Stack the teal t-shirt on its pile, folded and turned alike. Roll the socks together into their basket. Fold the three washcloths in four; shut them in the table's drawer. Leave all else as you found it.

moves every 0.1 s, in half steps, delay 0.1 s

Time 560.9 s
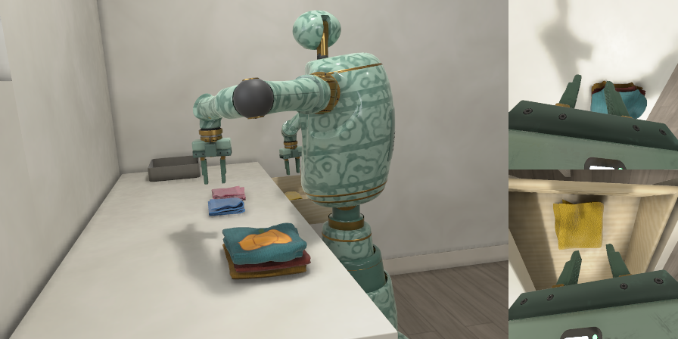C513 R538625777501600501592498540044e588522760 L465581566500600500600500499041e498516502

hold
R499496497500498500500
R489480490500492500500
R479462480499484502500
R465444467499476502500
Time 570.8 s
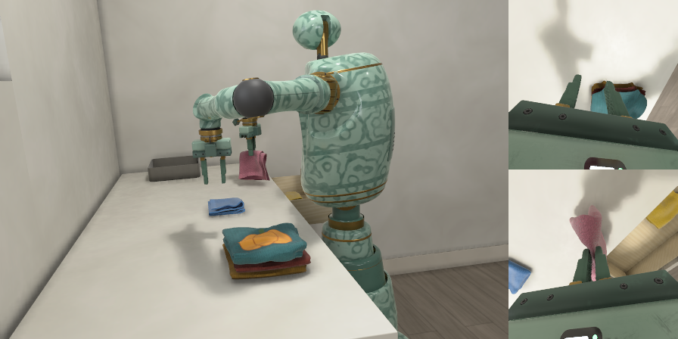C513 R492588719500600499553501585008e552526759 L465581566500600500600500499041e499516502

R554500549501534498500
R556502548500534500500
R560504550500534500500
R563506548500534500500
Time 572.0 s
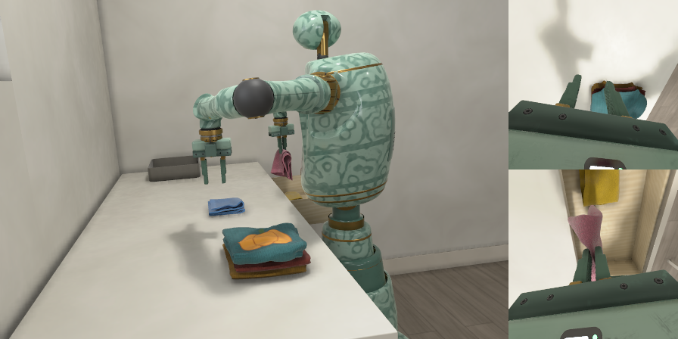C513 R526594746500600500596500528008e594518759 L465581566500600500600500499041e498516502

R517544502500510500500
R513562500500506500500
R514574498500506500500
R512586495500506500500
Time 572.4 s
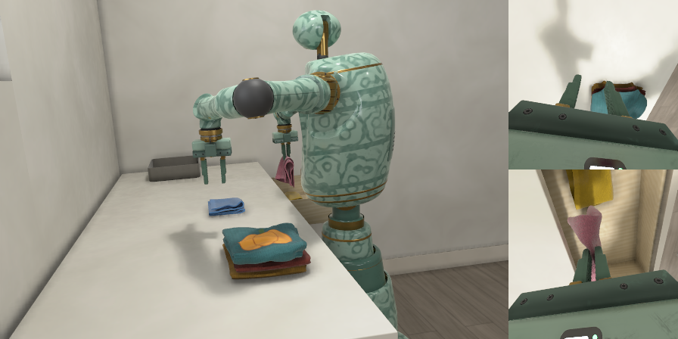C513 R529603746500600500598500519008e594519759 L465581566500600500600500499041e498516502

R510588494502506501500
R508572493
R505550494499502502500
R502526496499502502500
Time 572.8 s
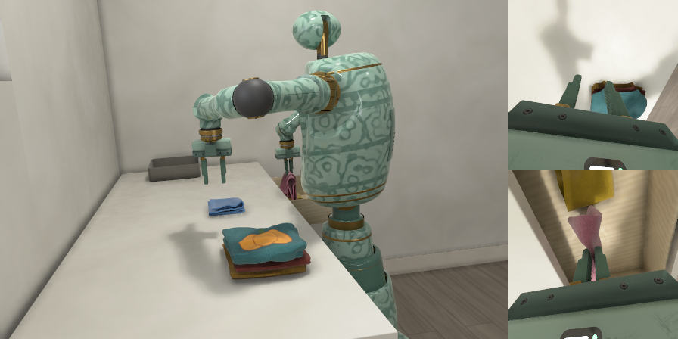C513 R531621745501600500599499516008e587523760 L465581566500600500600500499041e498516502

R501508498
hold
hold
hold
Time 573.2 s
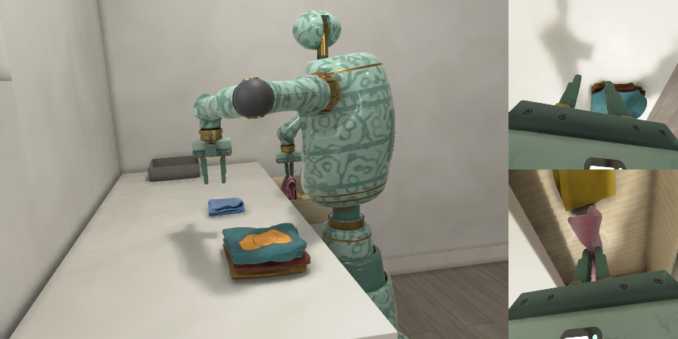C513 R531624745500600500599500515008e586524761 L465581566500600500600500499041e498516502

hold
hold
R500498500500502500500
hold
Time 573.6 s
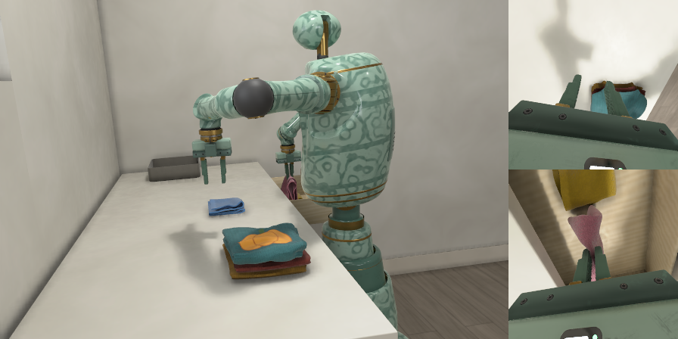C513 R531624745500600500599500515008e586524761 L465581566500600500600500499041e498516502

hold
hold
hold
hold
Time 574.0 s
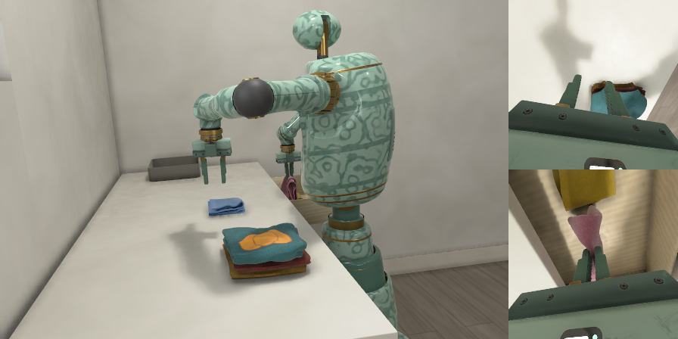C513 R531624745500600500599500515008e586524761 L465581566500600500600500499041e498516502

hold
hold
R492500498498502508500
R483500498496502516500
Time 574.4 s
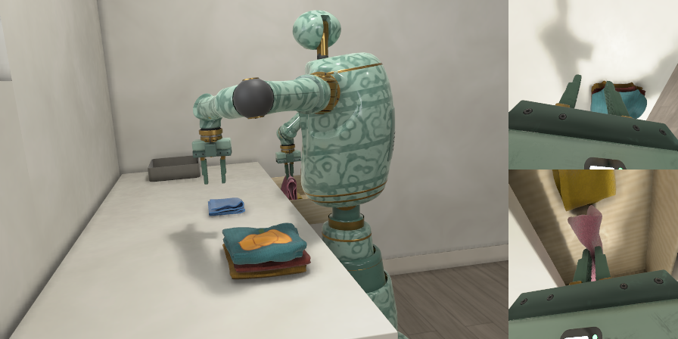C513 R531624745500600500599500515008e586524761 L465581566500600500600500499041e498516502

R478498495494502526500
R476498495491502531500
R479498496491502531500
R486500497492500529500
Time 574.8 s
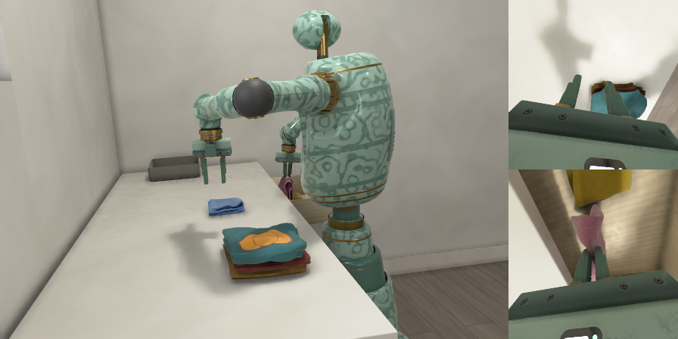C513 R527624744484599496598516514008e589523760 L465581566500600500600500499041e498516502

R498508499495500520500
R509520500496500512500
R514532503499500506500
R517538502499500506500
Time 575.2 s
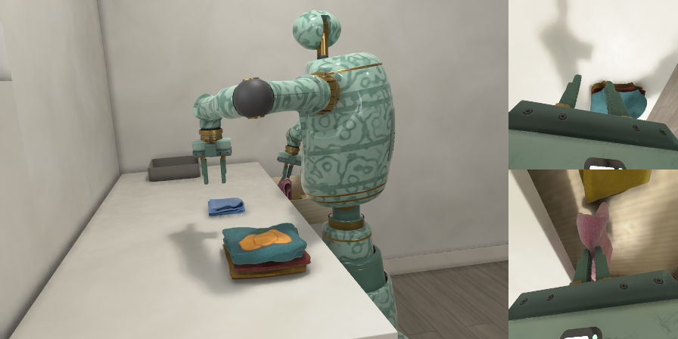C513 R526626744470595492594531513008e591522760 L465581566500600500600500499041e498516502

R517536502
R519534503
R519532503
R519530503
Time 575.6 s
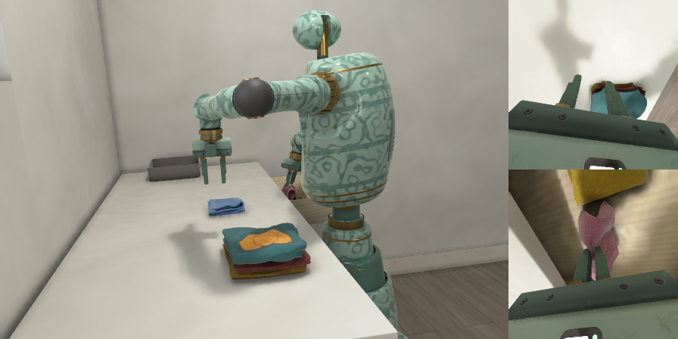C513 R529634744468594492594533512008e589524760 L465581566500600500600500499041e498516502

R520528505
R521530504
R521530504501500498500
R521528504
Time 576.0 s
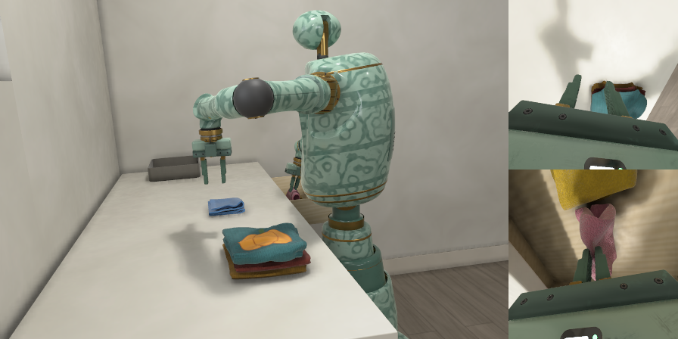C513 R533641745468594492594533512008e586527760 L465581566500600500600500499041e498516502

R521526504501500498500
R522526505501500498500
R523526503
R525526504502500496500
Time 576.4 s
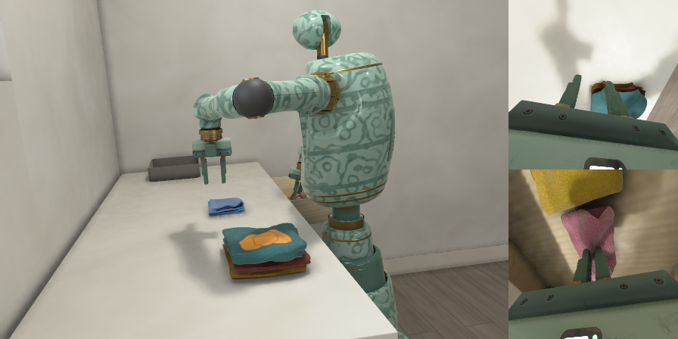C513 R538647746470595492594531513008e584530760 L465581566500600500600500499041e498516502

R524526505503500495500
R524524505504500493500
R521520504504500493500e487510500
R514514503504500496500
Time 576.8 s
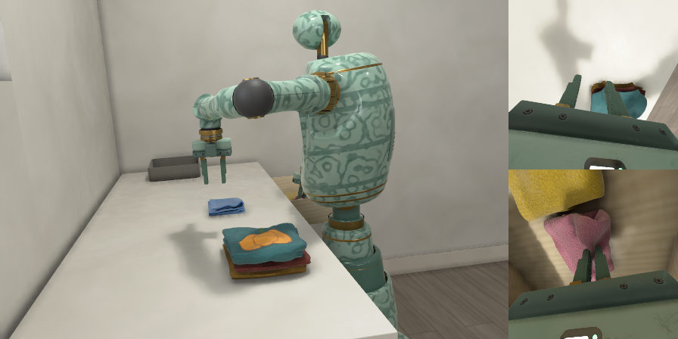C513 R543653747474596494595527513008e583533760 L465581566500600500600500499041e498516502

R506506501
R505502498501500498500
hold
hold
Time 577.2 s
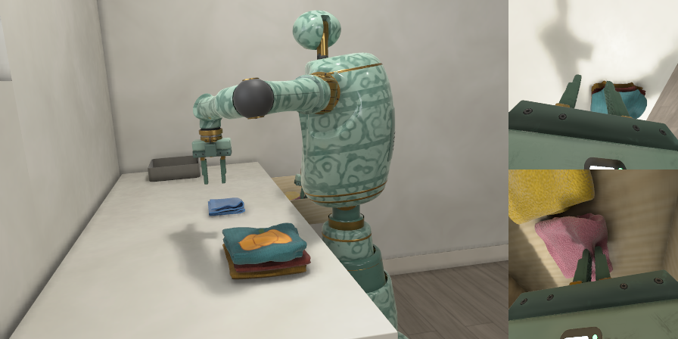C513 R545655747476597495596525514008e582534760 L465581566500600500600500499041e498516502

hold
R508500502499500497510
R514500503500500496536
R521496504500498496500
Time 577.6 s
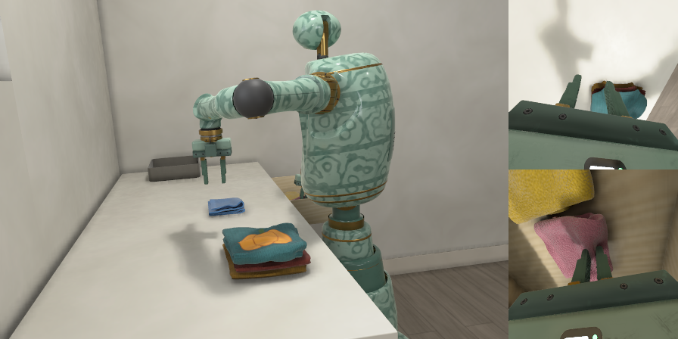C513 R546655747477597495596524514018e582534760 L465581566500600500600500499041e498516502

R523490503499498493500
R522478505502496487500
R521468504504494484500
R513462500504492484500
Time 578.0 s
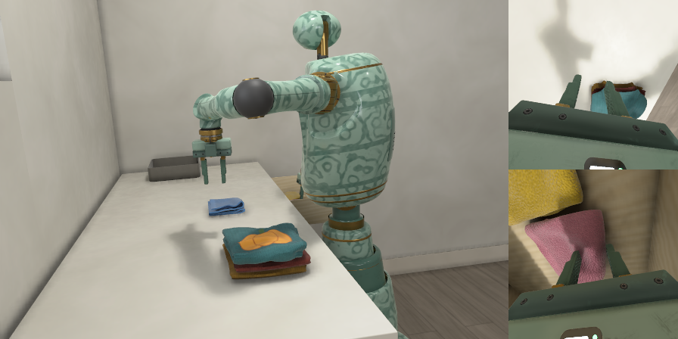C513 R550653748482598495597518515044e583531760 L465581566500600500600500499041e498516502

R507458499503492486500
R501458498503490490500
R496462500501488494500
R491462500501488494500
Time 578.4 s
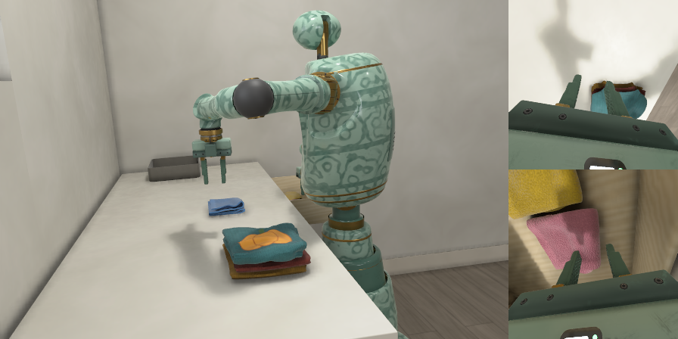C513 R552644748492600497597508522044e589526760 L465581566500600500600500499041e498516502

R486462502503488495500
R481462502503488495500
R479464503502488496500
R472464502502488496500
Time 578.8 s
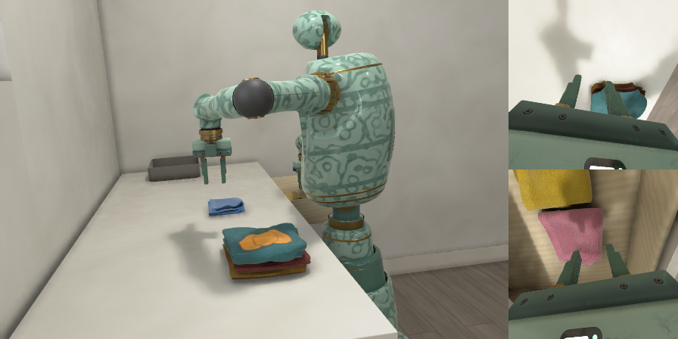C513 R549636748497600498595504531044e592523759 L465581566500600500600500499041e498516502

R470466503503488495500
R472472502503490495500
R477480502502494496500
hold
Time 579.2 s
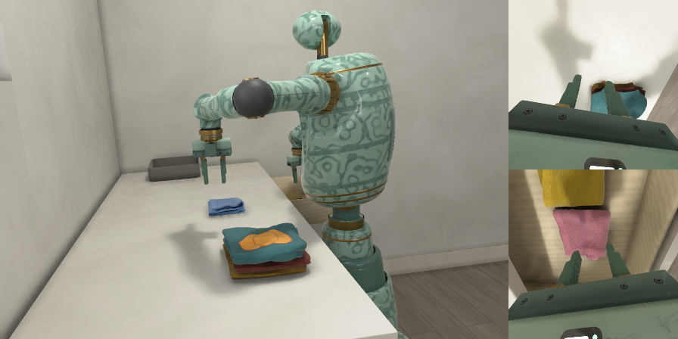C513 R543629749500600500592500539044e592522759 L465581566500600500600500499041e498516502

hold
R500500500
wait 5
R500500500
hold
hold
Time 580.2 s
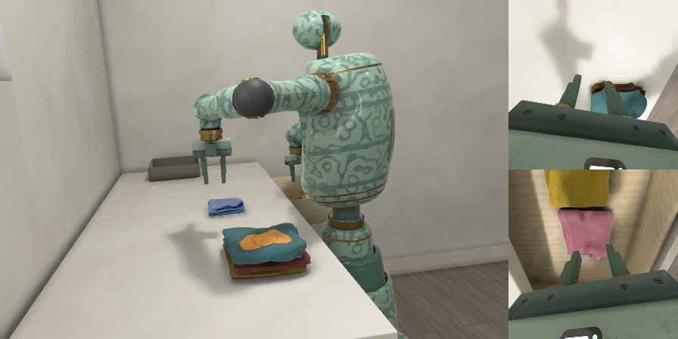C513 R542628749501600500592499540044e592522759 L465581566500600500600500499041e498516502

R496504494500492500497
R491508487499482502493
R486510479499474502500
R481514475500470500496
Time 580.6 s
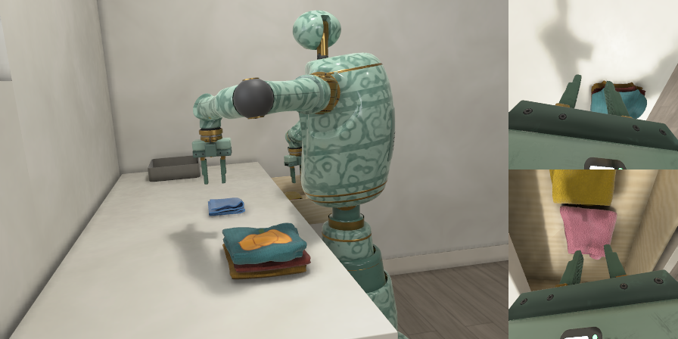C513 R540629747500600500588500547037e590523760 L465581566500600500600500499041e498516502

R479516474500468500500
R481518475498466499496
R484520478498466499500
R486520479499466502495
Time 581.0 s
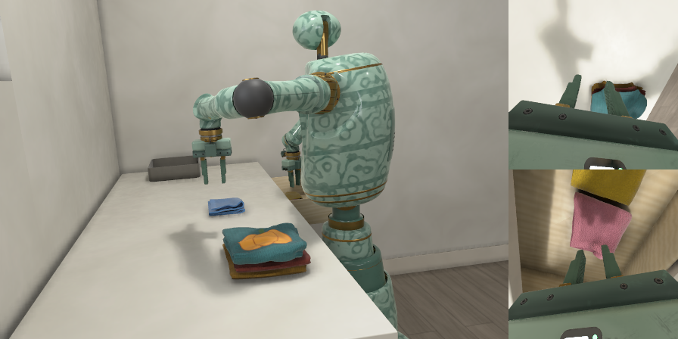C513 R536633741501600500574500567029e584526761 L465581566500600500600500499041e498516502

R486520479499466502500
R488522480500466500496
R491524482500466500500
R492524485500466500500
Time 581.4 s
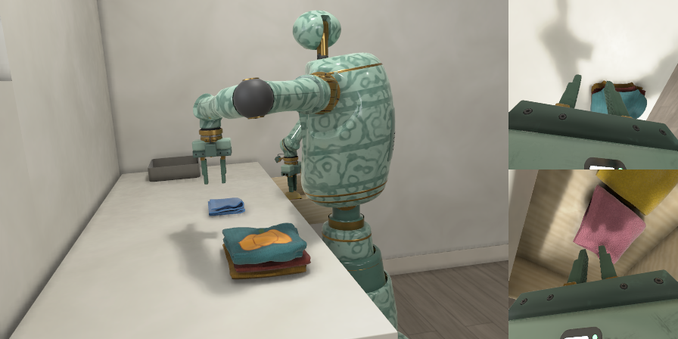C513 R533638737500600500555500584020e578530761 L465581566500600500600500499041e498516502

R494524486499466502500
R494526486497466501495
R495528488498466499500
R495530488500466500500
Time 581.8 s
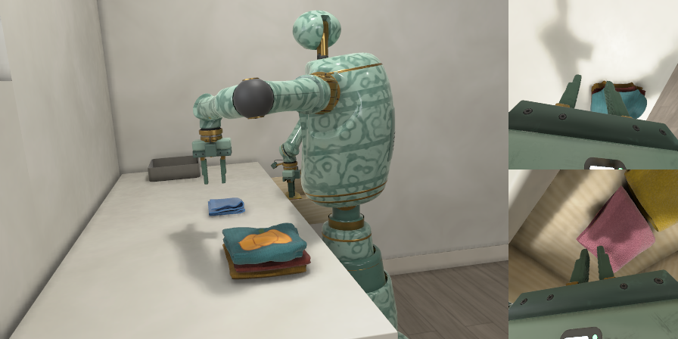C513 R532644734500600499532501595015e573534761 L465581566500600500600500499041e498516502

R496532489500466500500
R497532492500468500497
R498526495500474500500
R500518496500482500500
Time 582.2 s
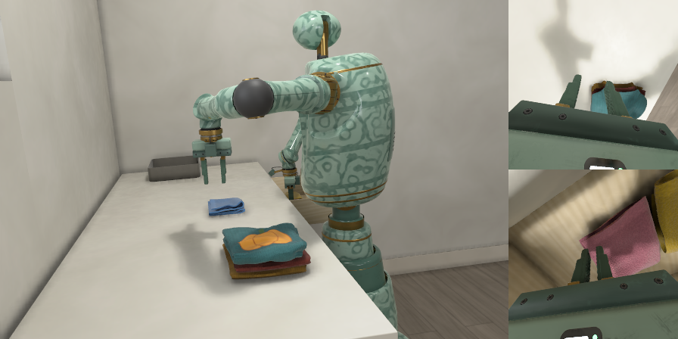C513 R531650732500600500509500600012e568539759 L465581566500600500600500499041e498516502

R501508498
R500502500500498500500
hold
hold
R504504500
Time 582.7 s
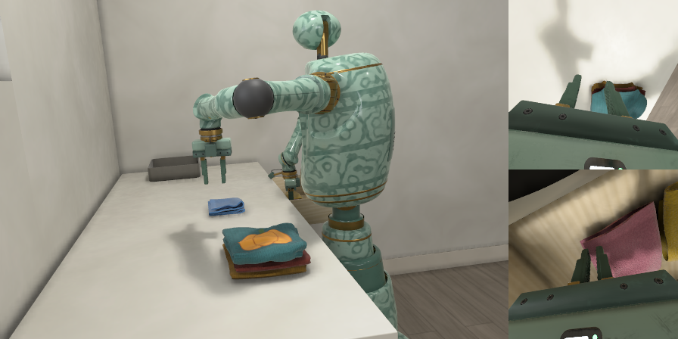C513 R531652732500600500503500600012e566541759 L465581566500600500600500499041e498516502

R510506503
R514506503
R516504504502500501500
R519504503
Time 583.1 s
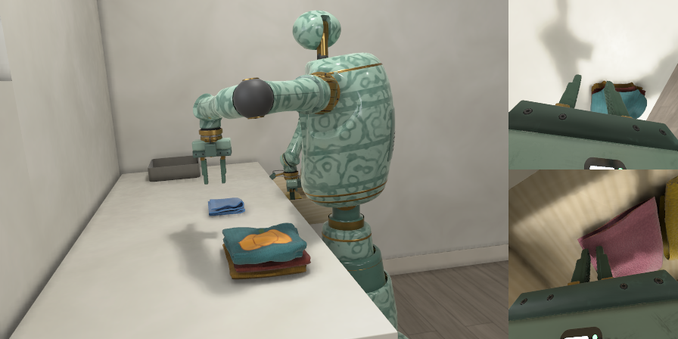C513 R533654732500600500503500600012e567541759 L465581566500600500600500499041e498516502

R521502502
R523498503
R523498503
R523500503
